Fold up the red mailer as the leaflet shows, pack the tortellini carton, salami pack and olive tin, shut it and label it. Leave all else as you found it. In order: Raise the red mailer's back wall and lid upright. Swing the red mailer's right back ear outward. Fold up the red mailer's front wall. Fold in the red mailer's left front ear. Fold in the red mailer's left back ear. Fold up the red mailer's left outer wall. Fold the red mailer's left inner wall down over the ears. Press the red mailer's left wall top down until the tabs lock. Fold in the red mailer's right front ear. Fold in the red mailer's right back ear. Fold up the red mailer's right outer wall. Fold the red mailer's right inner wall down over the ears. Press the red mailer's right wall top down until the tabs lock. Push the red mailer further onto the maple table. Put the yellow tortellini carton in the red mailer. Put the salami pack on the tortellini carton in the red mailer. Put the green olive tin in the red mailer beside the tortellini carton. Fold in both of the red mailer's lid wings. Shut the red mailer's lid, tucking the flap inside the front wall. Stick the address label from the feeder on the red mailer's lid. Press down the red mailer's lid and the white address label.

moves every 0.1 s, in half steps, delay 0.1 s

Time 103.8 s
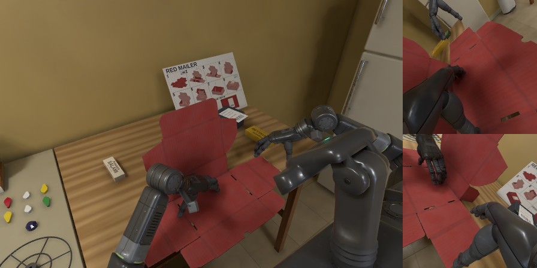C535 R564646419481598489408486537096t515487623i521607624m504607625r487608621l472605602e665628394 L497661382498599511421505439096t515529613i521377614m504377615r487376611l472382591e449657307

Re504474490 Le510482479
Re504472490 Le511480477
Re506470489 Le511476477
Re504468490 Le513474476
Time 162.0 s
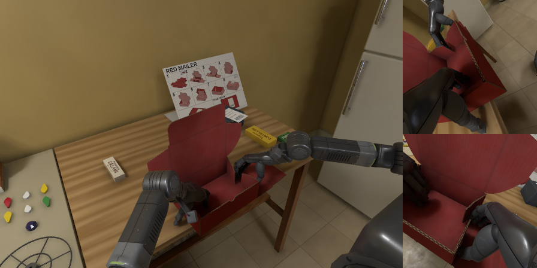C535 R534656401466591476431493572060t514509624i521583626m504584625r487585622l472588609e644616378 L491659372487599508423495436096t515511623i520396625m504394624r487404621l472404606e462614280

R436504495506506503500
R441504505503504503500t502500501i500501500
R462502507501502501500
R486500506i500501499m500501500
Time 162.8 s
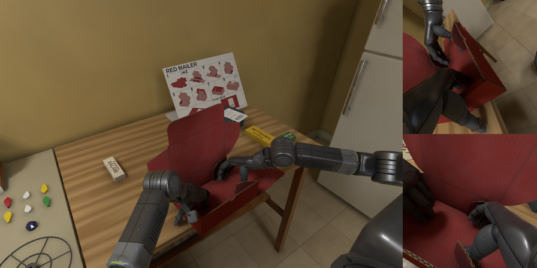C535 R523657401464591481434489574060t515509625i521584625m504584626r487585622l472588609e634620377 L491659372486599508423494436096t515510624i520396625m503394624r487404621l472404606e462614280

R575494522516512490500e559484495
R576494520516512487500
R575494522516512487500m500499499
R566496519516510490500t499500499
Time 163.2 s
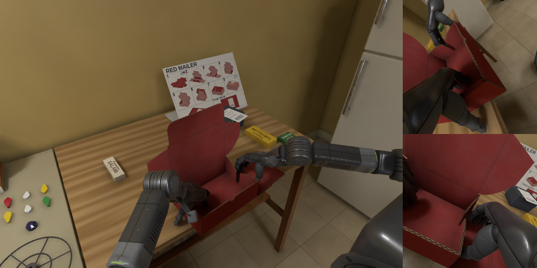C535 R541655406471596497440484579061t516509625i521585625m504585626r487585622l472588609e648617375 L491659372486599508423494436096t515510624i520396625m503394624r487404621l472404606e462614280

R542498512509506494500
Rt499500500
hold
hold
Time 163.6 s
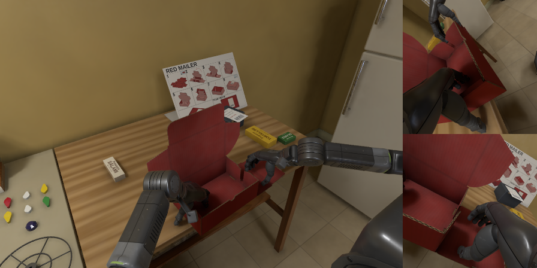C535 R547655407473596502442482580061t515509624i521585625m504585625r487585622l472588609e652616374 L491659372486599508423494436096t515510624i520396625m503394624r487404621l472404606e462614280

hold
hold
R526508483516500504500t500494500i500506500m500506500r500506500l500505499
R548516464531502509500t500489500i500511500m500512500r500512500l500509497
R560518452537502512500t500484499i500515500m500516500r500516500l500512495
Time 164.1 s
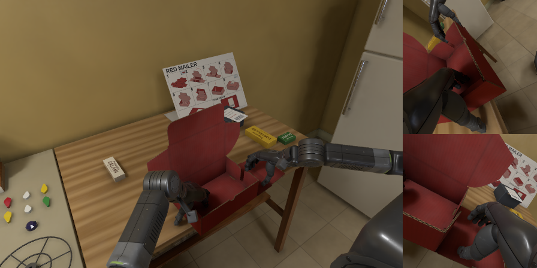C535 R551656405471595509443475578067t515506625i521588625m504588625r487588622l472591609e659617368 L491659372486599508423495436096t515510624i520396625m503394624r487404621l472404606e462614280

R558516454535502513500t500483498i500511500m500517500r500514500l500512494
R560518455534500512500i500510499r500509499e567506417
R557520455537500512500i500507498r500507499e560506410
R551524461535502513500
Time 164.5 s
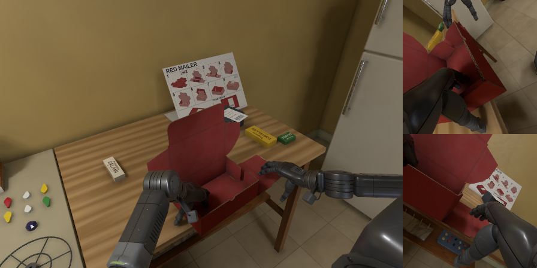C535 R563659396463587534447451569096t515487623i521604625m504607625r487605621l472604602e673619350 L491659372486599508423494436096t515510624i520396625m503394624r487404621l472404606e462614280

R544530465532502513500l500501499
R530544479528502514500e508526405
R516560490524500516500e489528441
R506570497524500516500e475528483
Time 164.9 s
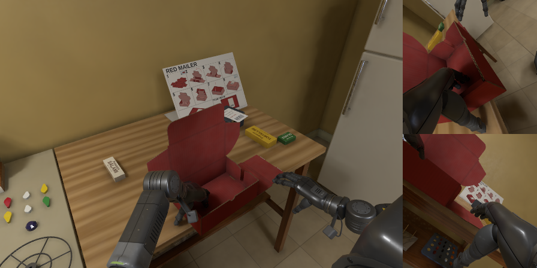C535 R571666390455572553454431556096t515487623i521607623m504607625r487608621l472603603e675624332 L491659372486599508423494436096t515510624i520396625m503394624r487404621l472404606e462614281

R500580503525500520500e460534505
R493574510525500523500
R481556518520498517500
R473534530514498511500
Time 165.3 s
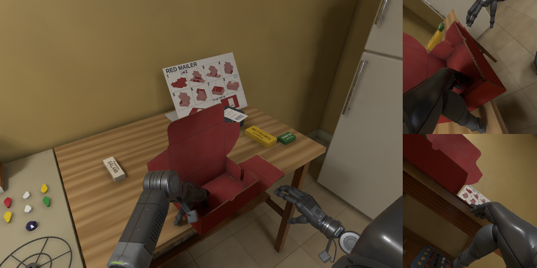C535 R570681391446554565465416541096t515487623i521607623m504607625r487608621l473602603e665632334 L491659372486599508423494436096t515510624i520396625m503394624r487404621l472404606e462614280

R469516539508500509500
R471502539504500504500
R484484524
R496472507500500500500
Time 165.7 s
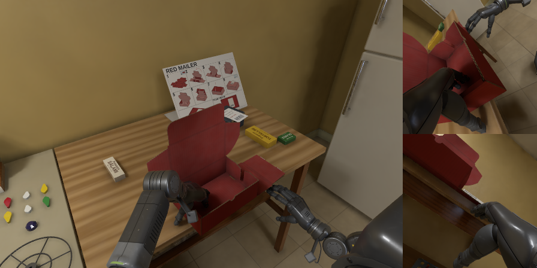C535 R565683398443547567469412536096t515487623i521607623m504606625r487608621l473602603e658635338 L491659372486599508423494436096t515510624i520396625m503394624r487404621l472404606e462614280

R499462504m500503499
R499464504m500505499
R497466503m500506499
R496470501499500499500m500507498
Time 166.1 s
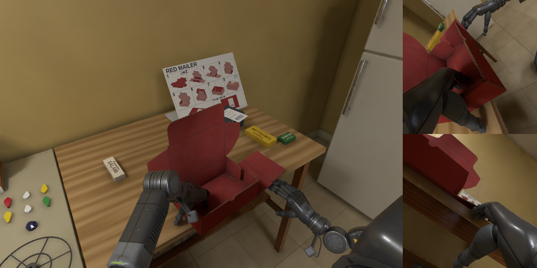C535 R565676398443547568470412536096t515487623i521607623m504604625r487608621l473602603e662633338 L491659372486599508423494436096t515510624i520396625m503394624r487404621l472404606e462614280

R494472500
R493472499497500497500m500506498
R492470494493500493500
R492468491489500491500m499504499
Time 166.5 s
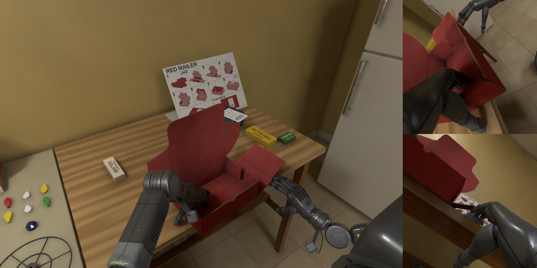C535 R563670398444549567468413537096t515487623i521607623m504608624r487608621l473602603e665631337 L491659372486599508423494436096t515510624i520396625m503394624r487404621l472404606e462614280

R493464490486498489500e519494470
R494462491482498484500i500501500e520492469
R497458491479496481500m500497501e520490475
R497460491480494483500i500503499e518490485
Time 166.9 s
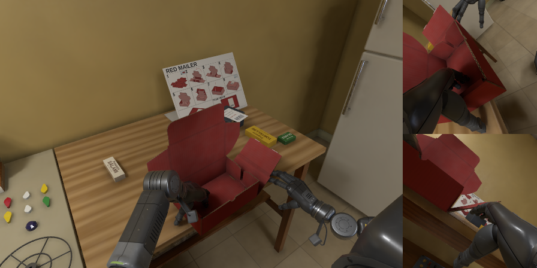C535 R563662395449562559459422547096t515487623i521605624m503611623r487608621l473602603e669630331 L491659372486599508423494436096t515510624i520396625m503394624r487404621l472404606e462614280

R497472494489496489500e511494492
R499490499496498496500i501503499e504496499
Re501498499
Ri501503499
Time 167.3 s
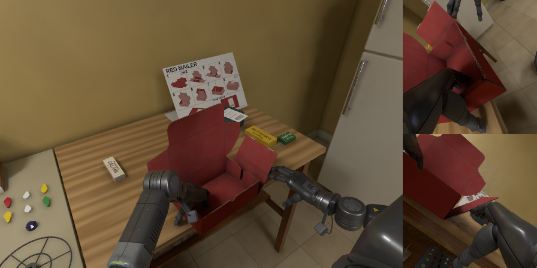C535 R563658393452569553453428551096t515487623i521606624m503608624r487608621l472602603e670629330 L491659372486599508423494436096t515510624i520396625m503394624r487404621l472404606e462614280

R497498503499500499500t500502501i501499501m501497501r500498501l500497502
R496482510492496491500t500508502i500492502m501492501r500492501l500493504
R496466516483490483500t500512502i500489502m500488501r500488501l500490505
R496456521478486477500t500514501i500490500m500488500r500488500l500491504
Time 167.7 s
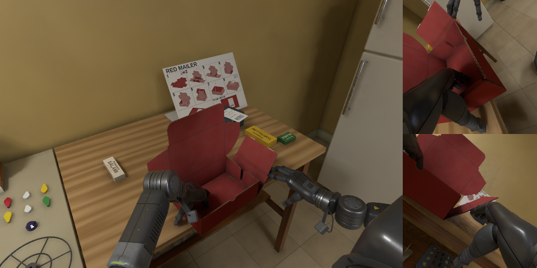C535 R563656394453573550450432553095t515491624i521599626m504603625r487603622l472597606e673624340 L491659372486599508423494436096t515510624i520396625m503394624r487404621l472404606e462614281

R496456521478486474500i501491499m500488500r500489500l500491503
R497458520478484474500i501492499m500488500r500489500l500495501
R497462517478484474500i501497500m500495500r500496500
R496464518480482474500t500502498i500498500m500496500r500496500
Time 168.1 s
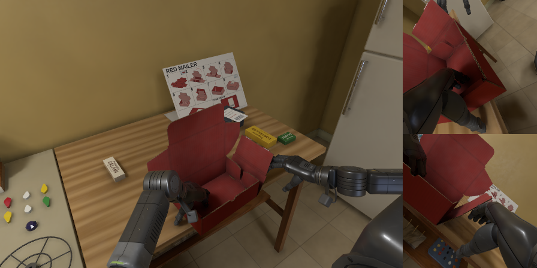C535 R563647398464587532433451556067t515504626i521586625m504587625r487588622l473587609e674606363 L491659372486599508423494436096t515510624i520396625m503394624r487404621l472404606e462614280

R493468518482478473500t500498500i500498500
R491470517483476474500t501510500i500492499m500494499
R491468517485476476500t501525498i500486499m500492499
R493468518485478476500t502534495i500484498m500491498
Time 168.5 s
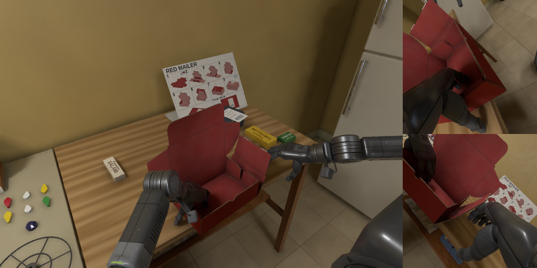C535 R562641400478596516417473549058t515509625i521580625m504583625r487586622l472587609e671594376 L491659372486599508423494436096t515510624i520396625m503394624r487404621l472404606e462614280

R491470517482478476500t500495500i500508501m500504501
R487474515486472480500i500516501
R484480515494466489500i500518501
R482484515497464494500i500510499m500502500
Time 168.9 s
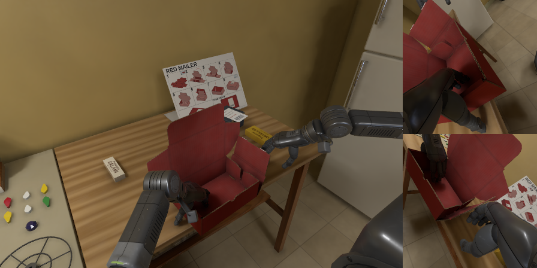C535 R561635403491600504406490534056t516513625i521584626m504584626r487586622l472587609e665590382 L491659372486599508423494436096t515510624i520396625m503394624r487404621l472404606e462614280

R480486517499464496500
R480486517499464496500
R480488517499464496500i501500500
R480492514499464501500i500498500
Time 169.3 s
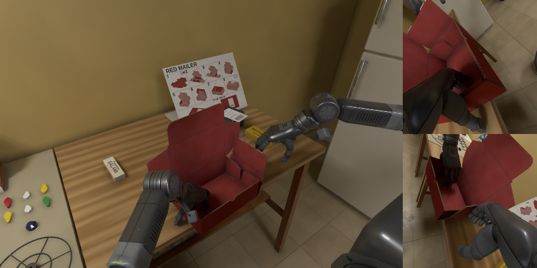C535 R558632406494600501400494508064t515510625i521591625m504585625r487586622l472587609e658590387 L491659372486599508423494436096t515510624i520396625m503394624r487404621l472404606e462614280

R479496513499466510500i500497501
R480500511496468516500i500497500
R479502510496470518500i500498500
R479504510497470520500i500498500
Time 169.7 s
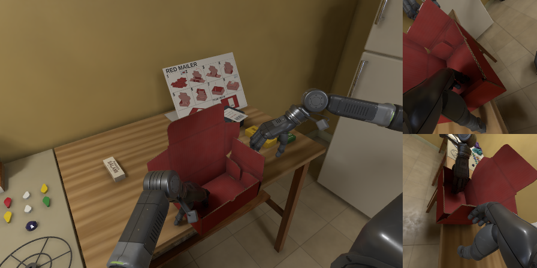C535 R554631408488599497402488486062t515509625i521587626m504585625r487586622l472587609e654592388 L491659372486599508423494436096t515510624i520396625m503394624r487404621l472404606e462614280

R479504510496470521500
R475506503494470523500
R468508493493474524500e467526501
R465512487489478525500
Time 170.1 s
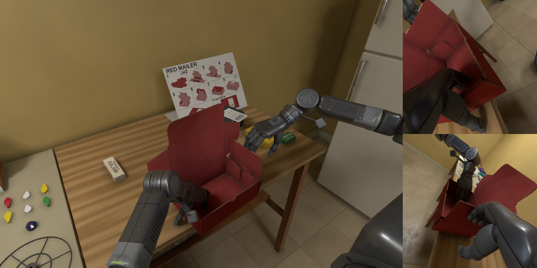C535 R549631409474596489411471465061t515509625i521585626m504584625r487586622l472587609e648598388 L491659372486599508423494436096t515510624i520396625m503394624r487404621l472404606e462614280

R465516484486478525500
R463522483484480527500
R463528483484484527500
R466536483486486523500
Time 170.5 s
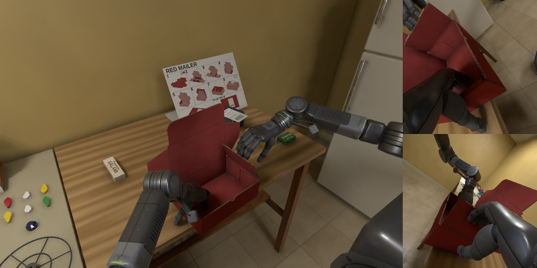C535 R540635405456586473426449456059t515509625i521581625m504585625r487586622l472587609e637608386 L491659372486599508423494436096t515510624i520396625m503394624r487404621l472404606e462614280

R469540483490488515500i501505500
R479532487494492508500
Ri500504500
R497506500i499500500
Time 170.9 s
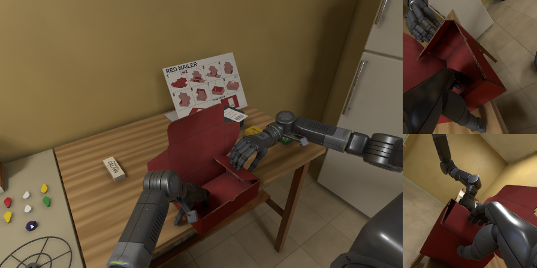C535 R535641402450579464436438454061t515509625i521585625m504584625r487586622l472587609e631612385 L491659372486599508423494436096t515510624i520396625m503394624r487404621l472404606e462614280

Ri500499500
R499502501i500498500
Ri500499500m500499501r500499500l500499500
R496506499504498493500t500504500i500495500m500495500r500495500l500495500
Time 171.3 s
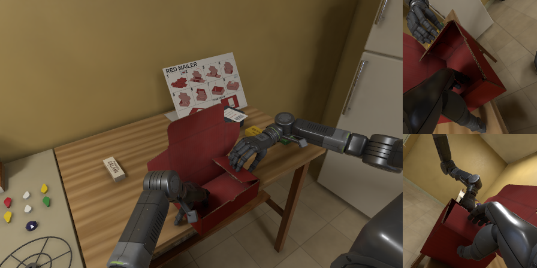C535 R535641401450579464436438454061t515509625i521585625m504584625r487586622l472587609e630612384 L491659372486599508423494436096t515510624i520396625m503394624r487404621l472404606e462614280

R492514494509494486500l500495500
R490522493513494482500i500495500m500495500r500495500l500495500
R492524494514498480500t499504500i500495500m500495500r500495500l500495500
R493524496516500479500i500495500m500499500r500495500l500495500
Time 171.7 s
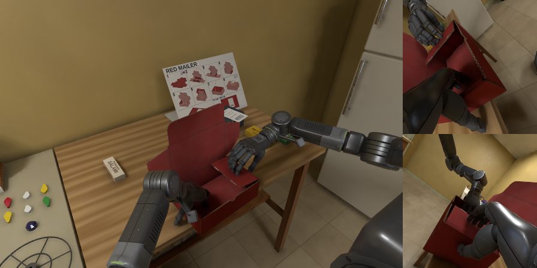C535 R533644400459586469432448448053t515513625i521580625m504581625r487580622l473581609e629610386 L491659372486599508423494436096t515510624i520396625m503394624r487404621l472404606e462614280

R496526499519500476500t500499500i500495500m500501500r500495500l500495500e496478516
R494524500519500476500t501506499i500497500m500498500r500496500
R496520501517500477500l500499500
R499520501516500479500t500507499i500497500m500496500r500497500l500498500
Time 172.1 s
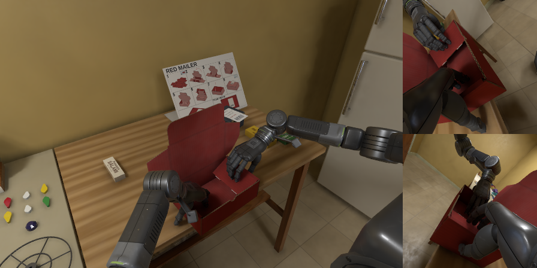C535 R533650400474595480424468443047t515516624i521576625m504579625r487574622l472575609e627606389 L491659372486599508423494436096t515510624i520396625m503394624r487404621l472404606e462614280

R499518501514500480500t500506500i500495500m500496500l500497500
R499518501514500480500i500494499r500498499l500497500
R499516501514500483500t500504500i500494499m500497500r500498499l500497500
R500514500513500485500t500505499i500495499m500497499l500497500
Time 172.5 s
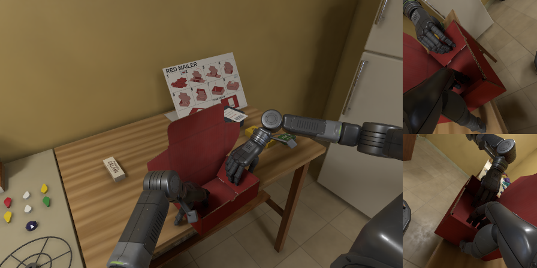C535 R534653400488599491421485440037t515521624i521572625m504574625r487572621l472573609e625603391 L491659372486599508423494436096t515510624i520396625m503394624r487404621l472404606e462614280

R500514500510500485500t500506499i500495500m500497500l500497500
R500512503507500487500t500507499i500495500m500497500l500497500
R501510504506500492500t500507499i500495500m500497500
R501506504t500509498i500495499m500496499l500498500
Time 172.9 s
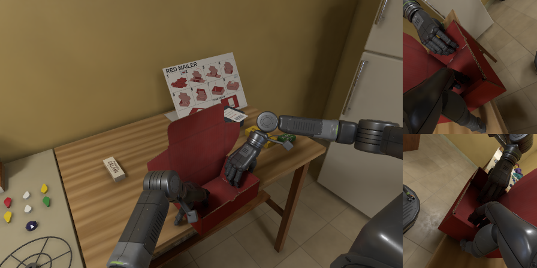C535 R534655401498600498420498440030t515525624i521568625m504571625r487571621l472569609e623602392 L491659372486599508423494436096t515510624i520396625m503394624r487404621l472404606e462614280

R503506503501500499500t500509498i500494498m500496499l500497500
R503506503t501510498i500494498
R504506504t501510498i499493499m500497500r500499500
Rt501511498i499492499
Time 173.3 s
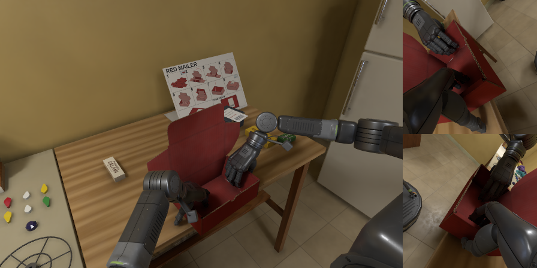C535 R535656401499600500420499440024t515528623i521567624m504568624r487571621l472566609e623602392 L491659372486599508423494436096t515510624i520396625m503394624r487404621l472404606e462614280

R504508504500500497500t501511497i499490498m500496499
R506508506t501513497i500488497m500494498r500499500l500498500
R506508506499500501500t501514496
R506508506497500503500
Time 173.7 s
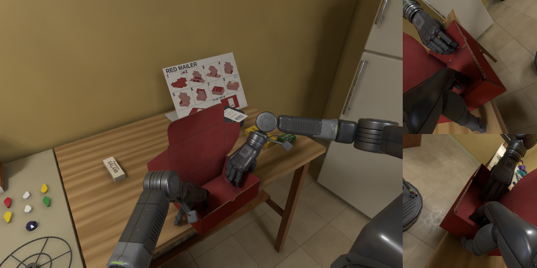C535 R535656401500600500420500440023t515529623i521566625m504567624r487570621l472565609e623602392 L491659372486599508423494436096t515510624i520396625m503394624r487404621l472404606e462614280

R506508506497500503500t501515496i499488497m501494499r500498500
R506508506497500503500t502516495i499487496m501494498
R506506506496500504500
R506504506496500504500t502517495i500485496m500493498r500498500
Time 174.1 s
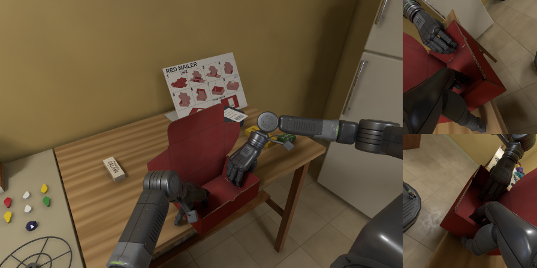C535 R535656401497600498420496439022t515531623i521566625m504567625r487568621l472564609e624603391 L491659372486599508423494436096t515510624i520396625m503394624r487404621l472404606e462614280

R507502507494500506500t502518494m500492497
R507500507493500507500t502519494i500484495r500498500
R507496507494500508500t502520493i499482494m500491496r500497499
R507494507494500508500t502521492i499480493m501489496l501497499
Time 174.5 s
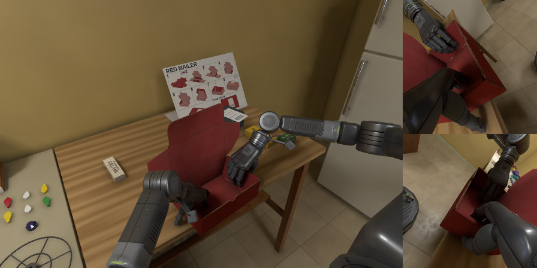C535 R535656402492600494421490440020t515532623i521567625m504567625r487567621l472564609e626604390 L491659372486599508423494436096t515510624i520396625m503394624r487404621l472404606e462614280

R507492507494500508500t502521492i499480493m501488496r500496499
Rt503521492i499481493r500498500
R501492504497502503500t503521492i499483494m500492497l500499500
Rt503521491i499485494m500494498r500499500
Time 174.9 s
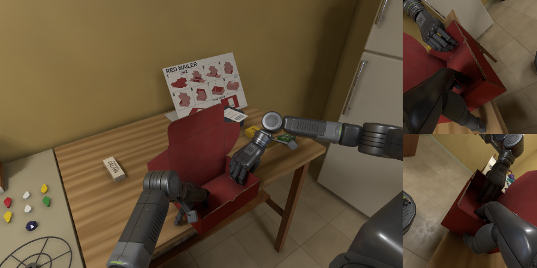C535 R537656403489599492421486440007t515537622i521559624m505560623r487564620l473562608e627605390 L491659372486599508423494436096t515510624i520396625m503394624r487404621l472404606e462614280

R499492501499500501500t503523490i499485494m500494498r500498500
Rt503524489i499484494m500493498
Rt504526488i499483493m500492497r500498500
Rt504525489i500484493m500492497
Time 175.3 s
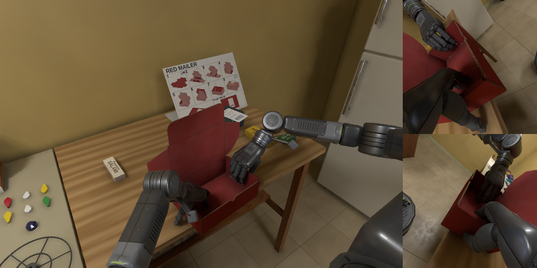C535 R537656403488599491421485440004t515538622i519557624m504558623r487562620l473561609e627605390 L491659372486599508423494436096t515510624i520396625m503394624r487404621l472404606e462614280

Rt502512496i501493498m500497499
Rt501500500i501500500m500501500r500501500
Rt500499500i500501500m501502500r500503500l500501500
Rt500499499i499502499m500502499r500504500l500502500
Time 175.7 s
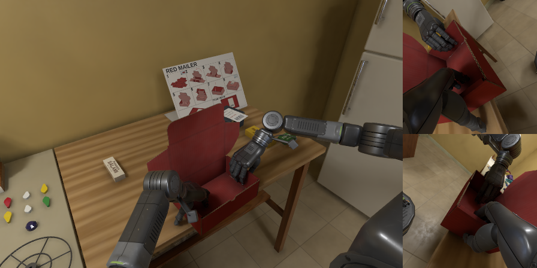C535 R536655403488599491421485440008t515535623i520558625m504559624r487562620l473562609e627604390 L491659372486599508423494436096t515510624i520396625m503394624r487404621l472404606e462614280

Rt500499499i500502500m500503500r500504500l500503500
Rt500498499i500504500m500504500r500504500l500505500
Rt500488501i500511501m500511501r500510501l500511500
Rt500488502i501511501r500508501
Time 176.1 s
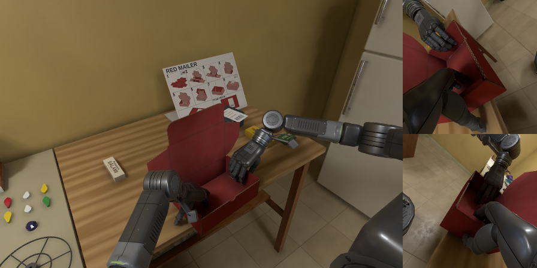C535 R536655403488599491421485440018t515531623i520563624m504564624r487568621l473568609e627604390 L491659372486599508423494436096t515510624i520396625m503394624r487404621l472404606e462614280

Ri501508501m500507502r500504501
Rt500496501i501504500m500503501l500503500
Rt500498500i500502500
Rm500501500
R499490501
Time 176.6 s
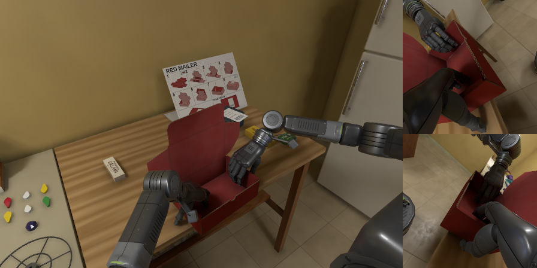C535 R536655403488599491421485440035t515522624i521572625m504572625r487573622l473575609e627604390 L491659372486599508423494436096t515510624i520396625m503394624r487404621l472404606e462614280

R499476501499500501500r500501500
R496456501503500497500e503474514
R494438503510500487500
R499430513513500482500
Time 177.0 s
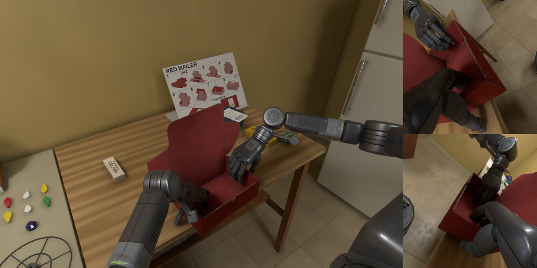C535 R536648403490599492421487440036t515522624i521572625m504572625r487573622l473575609e627599393 L491659372486599508423494436096t515510624i520396625m503394624r487404621l472404606e462614280

R507438524511500483500
R511466526509500489500
R513500521
R508518514
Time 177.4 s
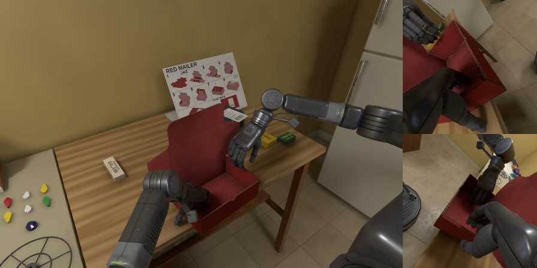C535 R538638407500600500420500440036t515522624i521572625m504572625r487573622l473575609e626594395 L491659372486599508423494436096t515510624i520396625m503394624r487404621l472404606e462614280

R503518506
R500516503
R500520503
R501526504
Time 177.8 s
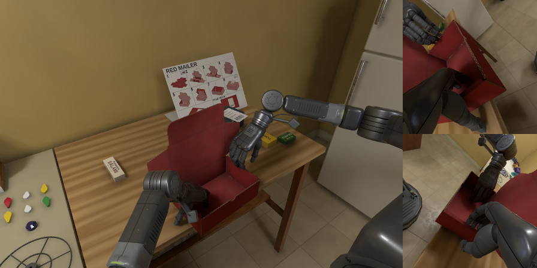C535 R538640408499600500420499439036t515522624i521572625m504572624r487573622l473575609e626594395 L491659372486599508423494436096t515510624i520396625m503394624r487404621l472404606e462614280

R504530504m500502502
R504530504m499502503
Rm499503504
hold
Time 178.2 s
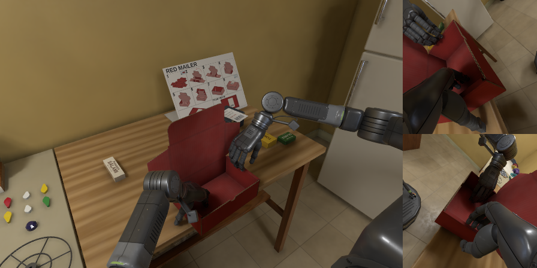C535 R538641407498600500421498439035t515522624i521573625m504570622r487573622l473575609e626595394 L491659372486599508423494436096t515509624i520396625m503394624r487404621l472404606e462614281

Rm499505505
hold
Rm499506506
Rt500498500i500502500m499509506r500501500l500502500
R504506501501506493500t500492500i500507500m499517506r500507500l500506500 L493498490t500491502i501506501m501508501
R503482494501512493500t500488500i500512500m499523506r500512500l500511500 L485458484
R497472483499518496500m500521502r500510500 L485418490m501506501
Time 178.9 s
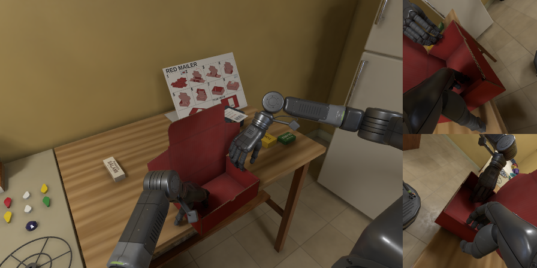C535 R539641407500600500419500441047t515517624i521577625m503581628r487578622l473579609e627595395 L490658371485599505423492436089t515504625i520402626m504399625r487404621l472404606e460612280

R493470470500526500500m501503498l500505500 L496396496497498503500t500496501i500499500m500503501
R495484460500530500500m501494497e527492499 L514412494499488499500t500506499i500491498m500501500r500501500
R496492459500530500500l500501500 L527436493500476497500t500500499i500496498m500506500r500505500l500505502
R493496465500530500500 L533466493500468494500t500495499i501504499m500511500r500505500l501509503
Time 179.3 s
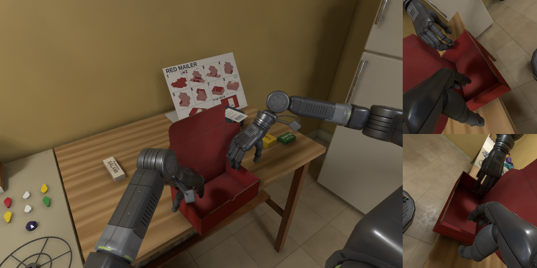C535 R537636402500600500409500458062t515509624i521585625m504587626r487585622l473587609e632593395 L490639370484599503428491432086t515503626i521402627m504403625r487405621l472404607e457606282

R493498467500532500500 L533486493501466493500t500492499m500511500r500505500l501505502
R492498466500532500500 L533494493501466493500t500493499i500504498m500505500r500505500l500504501
R493498465500530500500 L533496490501466493500t500498500i500506499m500503500r500505500
R495498472500522500500 L526498492501474493500t500497500i500507500
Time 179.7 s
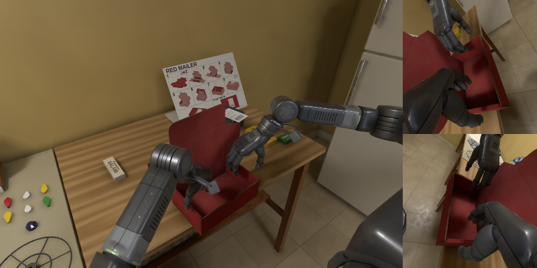C535 R535636395500600500402500480061t515509624i521585625m504585626r487585622l473588609e635594394 L497636369489599500447494416068t515494625i521409626m504414625r487412621l473412609e459609281

R499498484500512500500 L513498496501488496500t500497500i500504500
Lt500495500m500502500
Lt501480498i500509499m500506499
R500498497500500500500 L501498499500500500500t500500499i500499500m500501500
